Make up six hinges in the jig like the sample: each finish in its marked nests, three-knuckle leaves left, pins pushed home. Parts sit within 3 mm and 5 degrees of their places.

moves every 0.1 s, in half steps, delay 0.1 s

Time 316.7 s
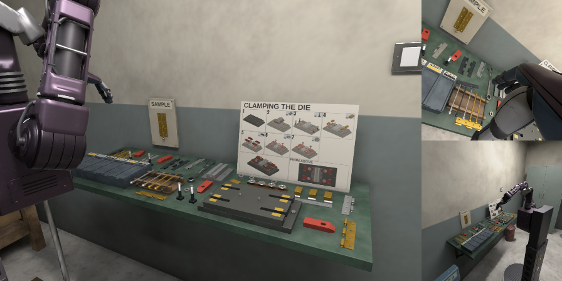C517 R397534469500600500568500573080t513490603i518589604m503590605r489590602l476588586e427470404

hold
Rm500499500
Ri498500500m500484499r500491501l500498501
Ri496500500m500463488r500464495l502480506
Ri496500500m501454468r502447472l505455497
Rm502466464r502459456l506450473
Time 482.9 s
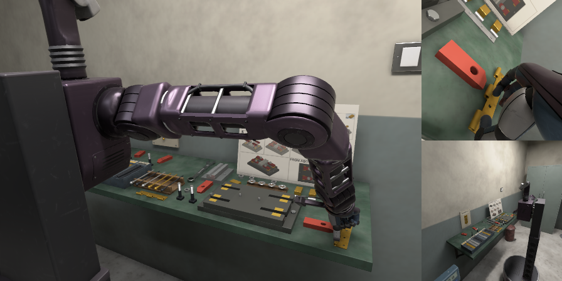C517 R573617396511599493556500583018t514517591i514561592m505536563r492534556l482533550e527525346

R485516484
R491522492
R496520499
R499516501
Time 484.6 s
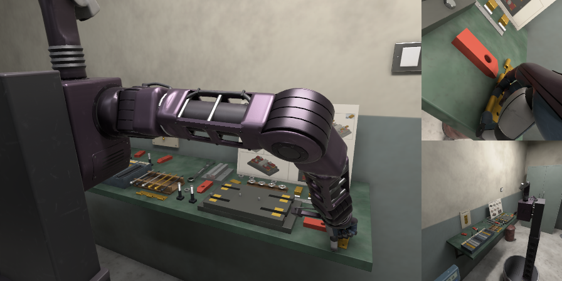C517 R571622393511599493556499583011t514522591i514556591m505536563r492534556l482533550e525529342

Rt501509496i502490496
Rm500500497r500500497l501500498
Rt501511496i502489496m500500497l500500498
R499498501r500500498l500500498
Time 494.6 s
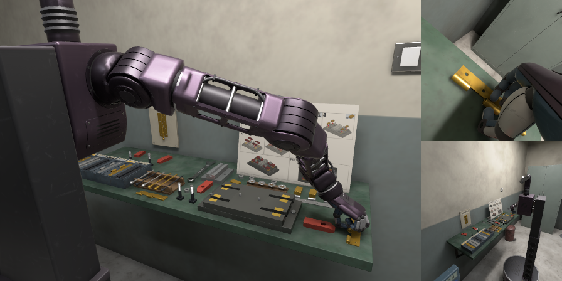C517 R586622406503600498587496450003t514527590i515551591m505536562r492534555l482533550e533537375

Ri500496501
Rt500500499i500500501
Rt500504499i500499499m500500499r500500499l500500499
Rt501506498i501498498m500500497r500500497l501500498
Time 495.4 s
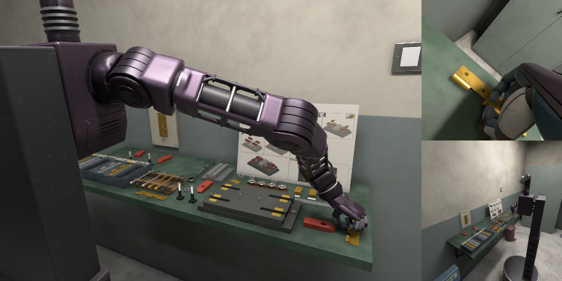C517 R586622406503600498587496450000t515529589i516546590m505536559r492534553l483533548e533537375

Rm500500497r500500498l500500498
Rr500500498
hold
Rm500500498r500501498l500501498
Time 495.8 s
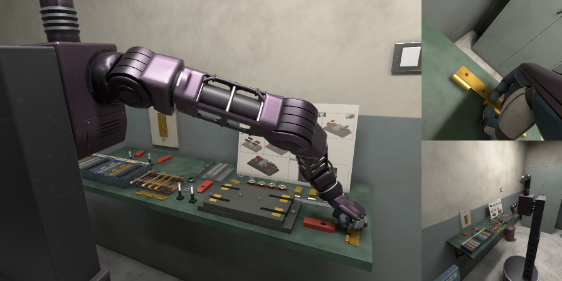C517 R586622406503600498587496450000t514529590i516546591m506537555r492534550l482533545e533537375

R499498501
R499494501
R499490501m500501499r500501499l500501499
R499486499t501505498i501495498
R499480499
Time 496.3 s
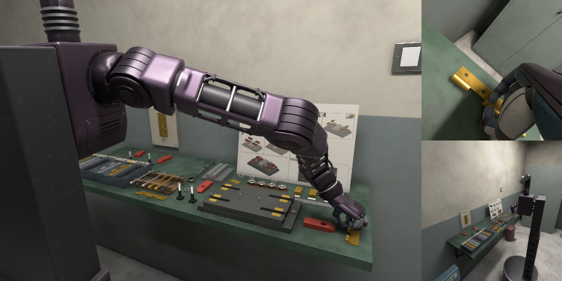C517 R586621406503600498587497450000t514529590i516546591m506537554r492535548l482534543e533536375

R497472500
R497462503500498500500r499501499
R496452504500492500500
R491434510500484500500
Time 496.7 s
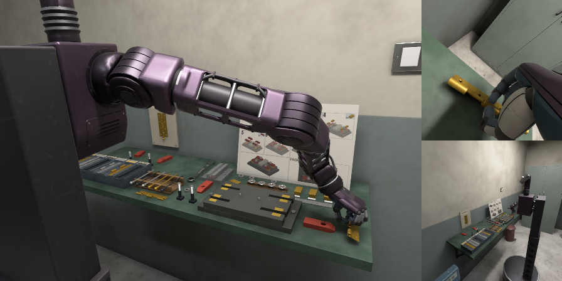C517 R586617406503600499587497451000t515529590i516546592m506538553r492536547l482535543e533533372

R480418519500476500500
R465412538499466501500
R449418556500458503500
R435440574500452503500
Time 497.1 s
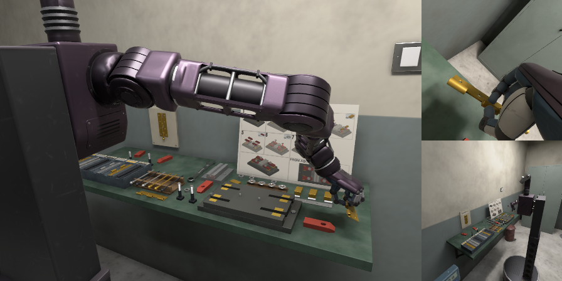C517 R583603410503600499593496464000t515529590i516546592m506538553r491536547l482535543e534524366

R426460584501450501500
R422482588501450501500
R419492591500452503500
R419498591499452501500
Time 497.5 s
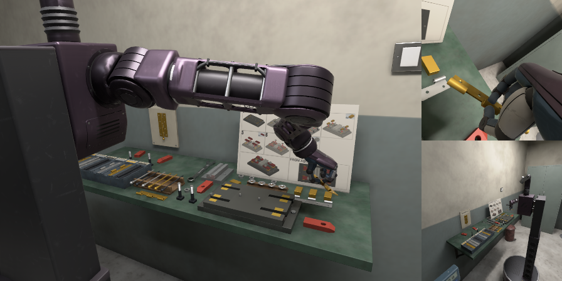C517 R569594425503600500600497495000t515529590i516546592m506538553r491536547l482535543e534521365

R419500591499452501500e504522537
R418500593501452501500
R418498593501452501500
R418500590501452501500
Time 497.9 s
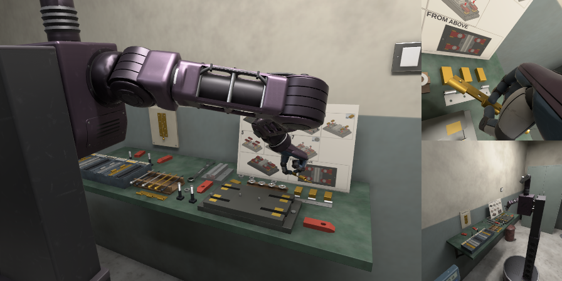C517 R554594442502600500596498527000t515529590i516546592m506538553r491536547l482535543e535526372

R419498591500452500500
R419498591499452501500
R419498591499452501500e496524561
R418500590500450503500e493522564
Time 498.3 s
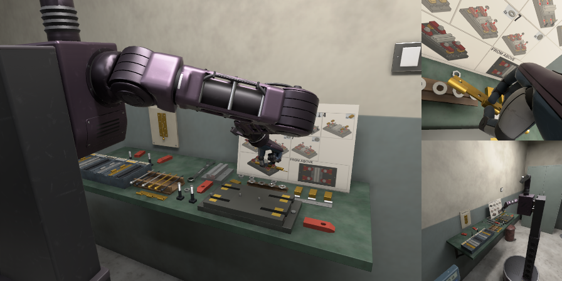C517 R539594459501600500583499555000t515529590i516546592m506538553r491536547l482535543e534533382

R418500590501450501500e490520567
R418498590501448501500
R420498590500450500500t500504499i501495496
R424498585500454500500
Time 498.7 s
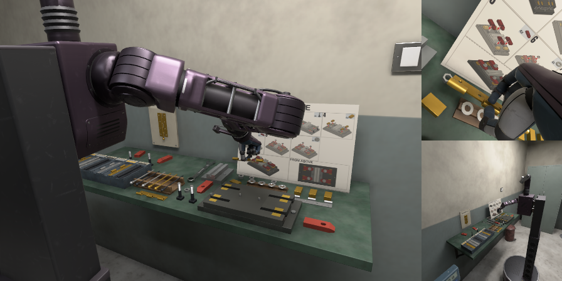C517 R523594476500600500560500580000t515529590i516546592m506538553r491536547l482535543e532537395

R428498578500462500500
R440498565501470501500
R454498547501480501500
R466498534500486500500
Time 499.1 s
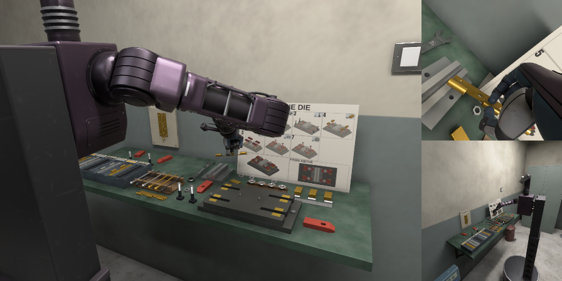C517 R510594491500600500537500593000t515529590i516546591m506538553r491536547l482535543e528540408

R476498524500492500500
R485498513500496500500
hold
hold
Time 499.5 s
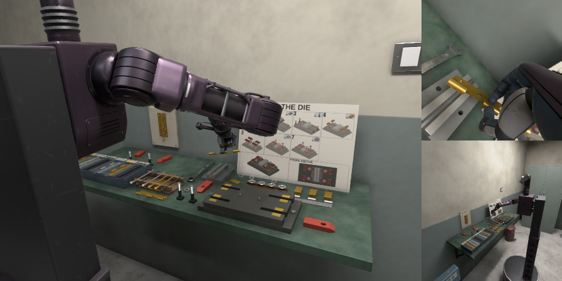C517 R505594497500600499531501595000t515529590i516546591m506538553r491536547l482535543e526541413

R499498499
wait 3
R497498497
hold
hold
R499500499
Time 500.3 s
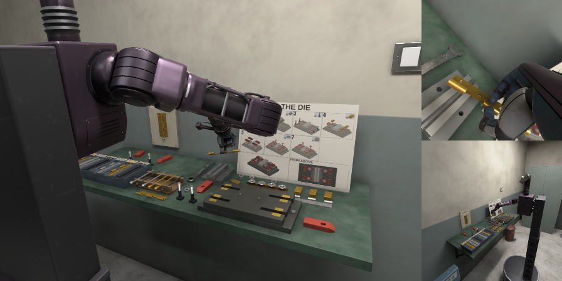C517 R505594497500600499531501595000t515529590i516546591m506538553r491536547l482535543e526541413

hold
hold
B500501504
B501504516
B502508532
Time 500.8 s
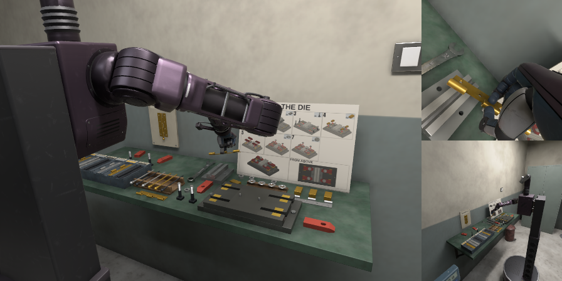C517 R504594497500600499530501595000t515529590i516546591m506538553r491536547l482535543e525541413

B503512548
B503515560
B504517568
B504518573
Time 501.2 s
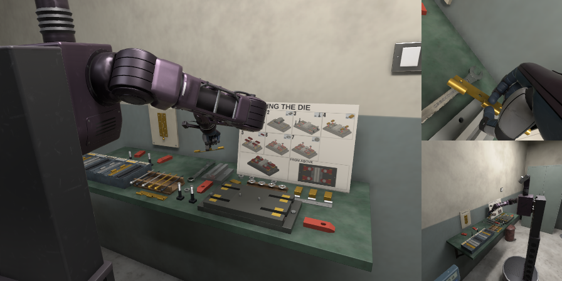C517 R486594510500600499518501598000t515529590i516546591m506538553r491536547l482535543e517541429

B504517569
B503515563
B502512551
B502509537
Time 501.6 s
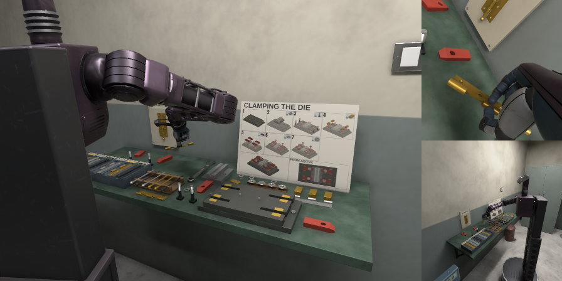C517 R454594525500600499499501600000t515529590i516546591m506538553r491536547l482535543e501541452

B501505519
R500498497 B501503511
B503504518
B506507535
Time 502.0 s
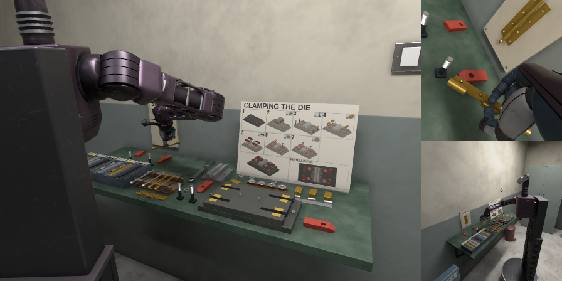C517 R441594529500600499491501600000t515529590i516546591m506538553r491536547l482535543e493541460

B508510551
B509513564
B510515570
B510515572
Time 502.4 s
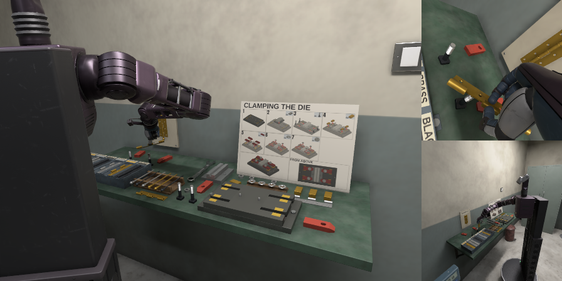C517 R419594536500600499478501598000t515529590i516546591m506538553r491536547l482535543e479541474

B510514568
B508512559
B506510545
B504506530
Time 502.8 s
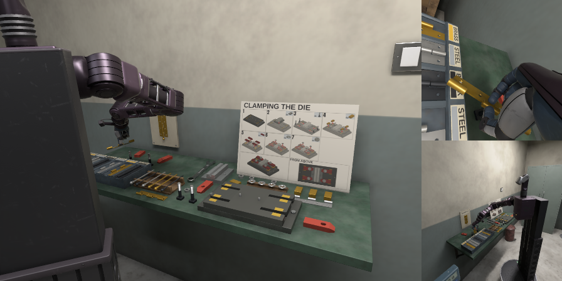C517 R385594540500600499460501592000t515529590i516546591m506538553r491536547l482535543e456541491

hold
hold
hold
hold
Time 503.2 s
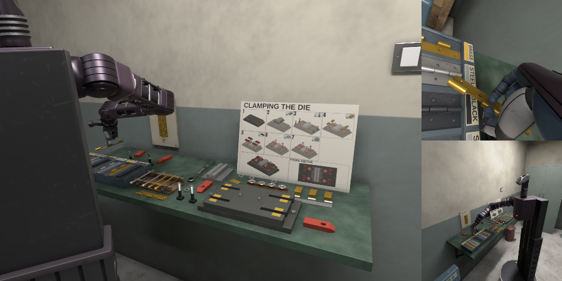C517 R376594540500600499455501589000t515529590i516546591m506538553r491536547l482535543e449541495

hold
hold
hold
hold
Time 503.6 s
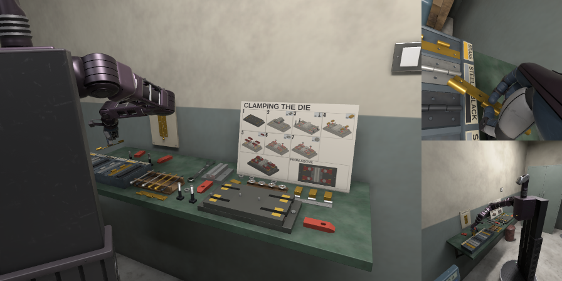C517 R376594540500600499455501589000t515529590i516546591m506538553r491536547l482535543e449541495

R491498498500498500500
R483498498500496500500
R473498497501492501500
R466498499500490503500
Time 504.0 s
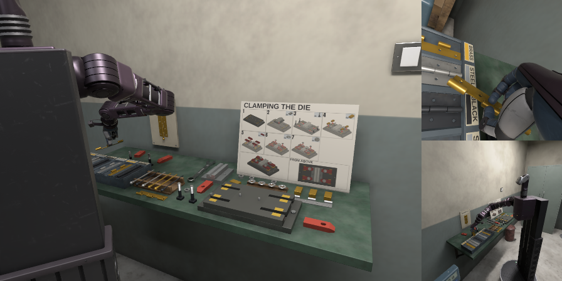C517 R375594540500600499454501589000t515529590i516546591m506538553r491536547l482535543e448541495

R452498499502484504500
R438498500502478504500
R419498499502468507500
R405498500500462508500
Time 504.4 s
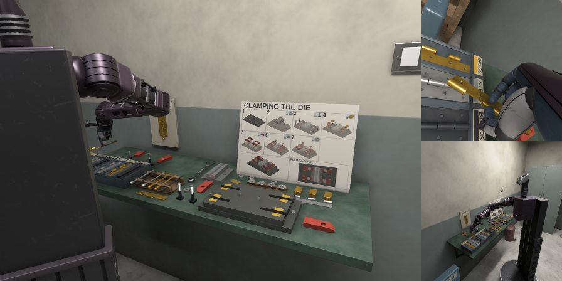C517 R366594540498600499446499584000t515529590i516546591m506538553r491536547l482535543e443542496

R397502500500460508500
R397506500500460508500
R402514500500462508500
R412522501499464507500
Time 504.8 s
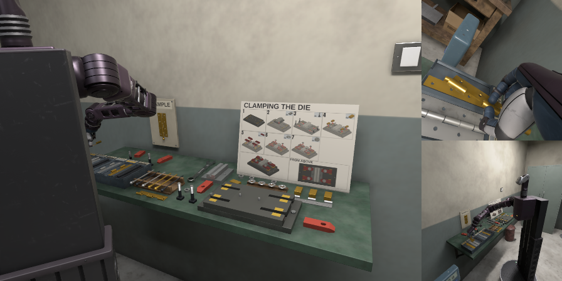C517 R348595540493600498426496567000t515529590i516546591m506538553r491536547l482535543e429542499

R432532500499470507500
R455536499500476506500
R477536498499484504500
R489528498500490503500
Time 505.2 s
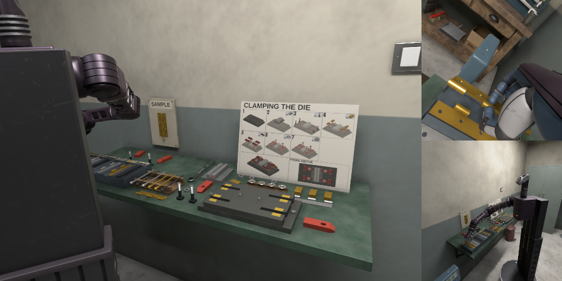C517 R334600540490599495414494551000t515529590i516546591m506538553r491536547l482535543e415544498

R494516497
R497506497
hold
hold
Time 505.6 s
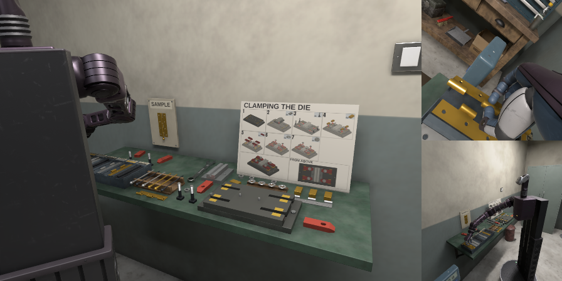C517 R332604540489599494412493547000t515529590i516546591m506538553r491536547l482535543e411546496

hold
R504502498496500502500
R507506501492502503500
R511510502490502505500
R510514504490502505500
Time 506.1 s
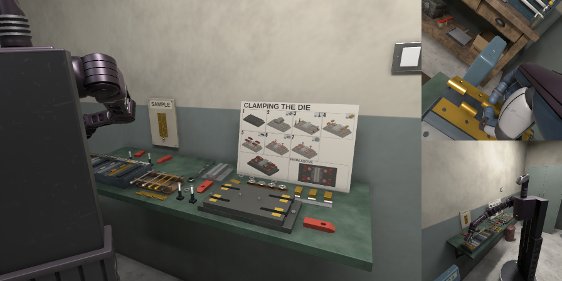C517 R333605540488599492412493547000t515529590i516546591m506538553r491536547l482535543e411547496

R507516501
R501512499
R498508496
R497502497500500500500
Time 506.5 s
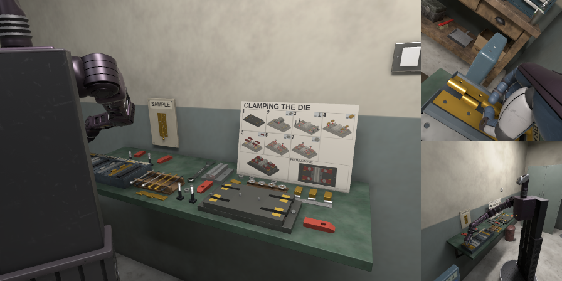C517 R335608541486598488413493548000t515529590i516546591m506538553r491536547l482535543e410548495

hold
hold
hold
R500500497
R500502497
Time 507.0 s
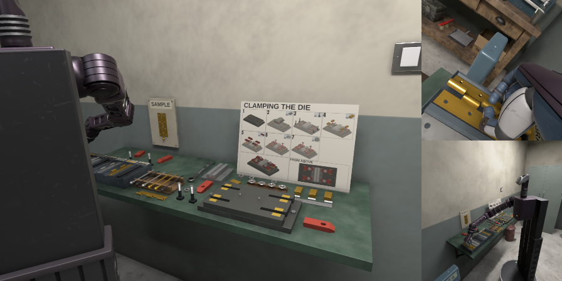C517 R334609541486598487413493548000t515529590i516546591m506538553r491536547l482535543e410549495

R500504497
R499504499
R499506499
R499506499
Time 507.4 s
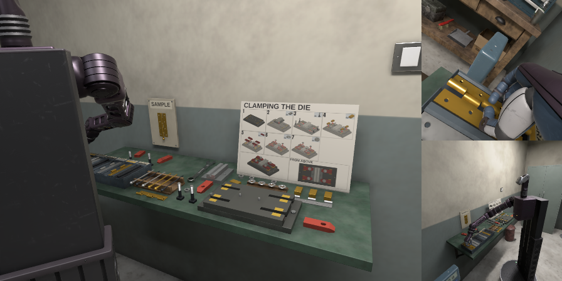C517 R334609541485598487413493548000t515529590i516546591m506538553r491536547l482535543e409549495

R500504497
hold
hold
hold
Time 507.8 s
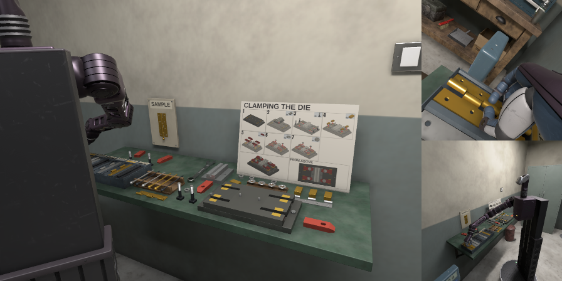C517 R334610541486598487413493548000t514529590i516546591m506538553r491536547l482535543e409549494

R500502497
R499504499
R499506499
R499504499
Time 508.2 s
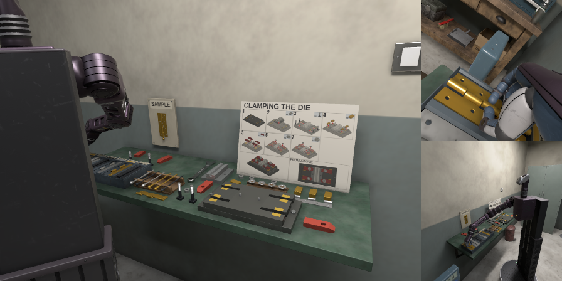C517 R334611541485598487413493548000t514529591i516546591m506538553r491536547l482535543e409550494

hold
Rt501505497i501495498
hold
hold
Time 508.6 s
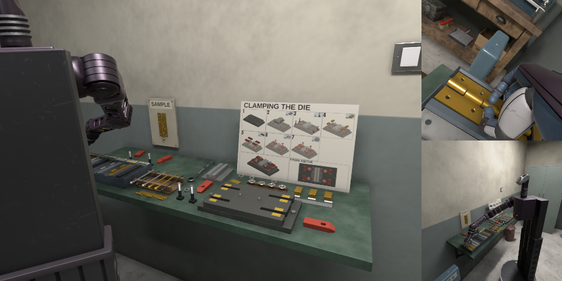C517 R334611541485598487413493548000t515529590i516546591m506538553r491536547l482535543e408550494

Rt500503499i500498499
Rt499500500i499500500
Rt500498500i500502500
Rt500495500i500504499
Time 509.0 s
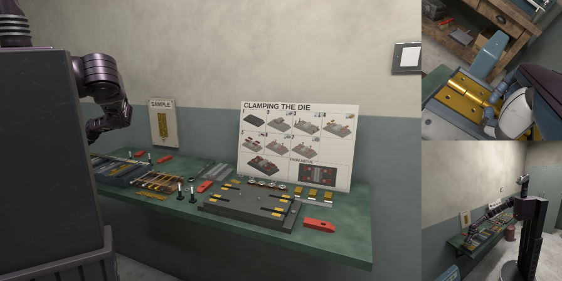C517 R334611541486598487413493548001t515528590i516546591m506538553r491536547l482535543e408550494

Rt499489500i499512500m500499502r500500501l500500501
Rt499489501m500500505r501497503l501498503
Rt499489501i499507501m500499506r500498505l500499503
Rm500500505r500499503l501498503
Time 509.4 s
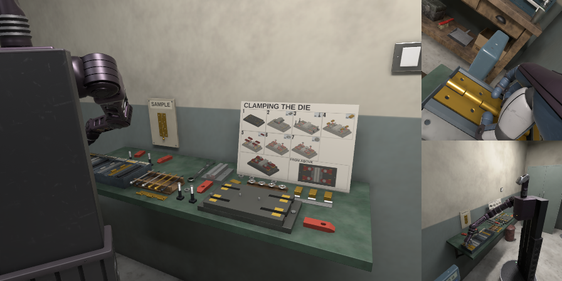C517 R334611541486598487413493548014t514520589i515557591m506537557r492534549l482534545e408550494

R500500497m500500504r500500502l500499504
R500496497t500498501r500500502
R501490496
R504482496t500500501m500500501r500500502l501500501e519488509
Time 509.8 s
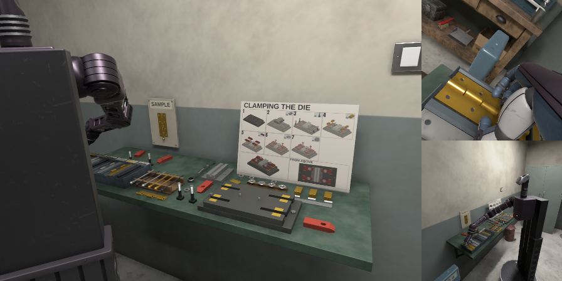C517 R335611541486598487413494548020t514515590i514558592m506537561r492534553l482533549e408550494

R513478495t500504500r500500502l501500501e529486513
R525478496t500505500
R544484494501498499500r500500501
R561484493501496499500r500500501
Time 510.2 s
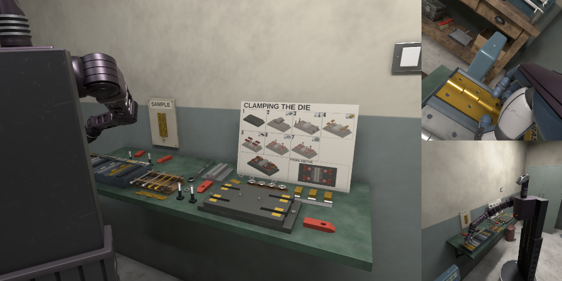C517 R338607541486598488413493548016t514519591i514558592m506537562r492534555l482532550e413548496

R582488491503492497500
R601490490504490496500
R613494487504490496500
R618498486504490496500
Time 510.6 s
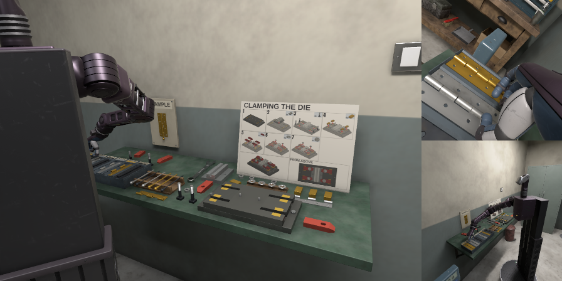C517 R354605540488599490410494544015t514520591i514558592m506537562r492534555l482533550e429547497

R618500486503490494500e597486480
R617500488504490493500e591480478
R617498488505490494500e587480474
R617498488504490496500e582482467
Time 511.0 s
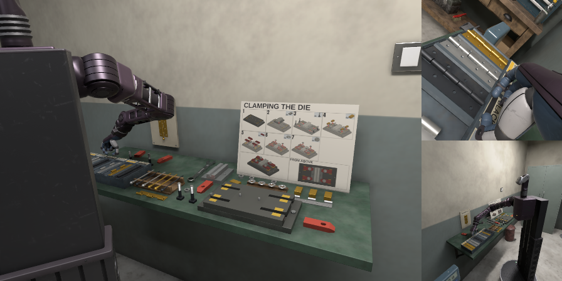C517 R377605538493599492408496538015t514520591i514558592m506537562r492534555l482533550e449544493

R620498488504490496500e579482464
R618500486504490496500e572480463
R617500488505488494500
R617500488505488494500
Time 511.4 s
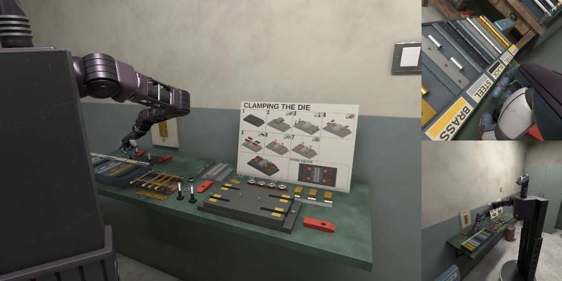C517 R401605536496600495405497532015t514520591i514558592m506537562r492534555l482533550e464541487

R614500488504490496500
R608498488504492496500
R593498490504492496500
R573498491503494497500
